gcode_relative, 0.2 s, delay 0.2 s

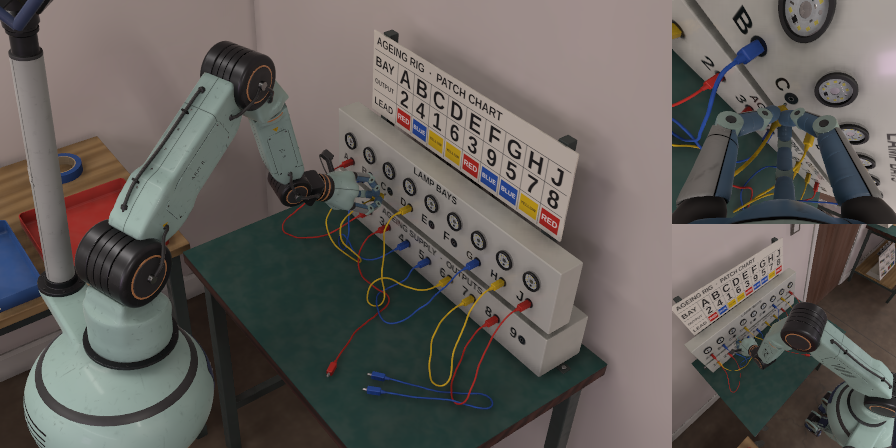R 631 154 934, 88 -2 -47, 21 -87 44, 2, tips 0 -13 145, 2 0 142, -10 7 146. Base. Camera -317 -1074 2090, 44 64 -63, 82 -57 0

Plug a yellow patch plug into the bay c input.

G91 G1 X0.0 Y0.0 Z0.0 A0.0 B0.0 C0.0 S0.0
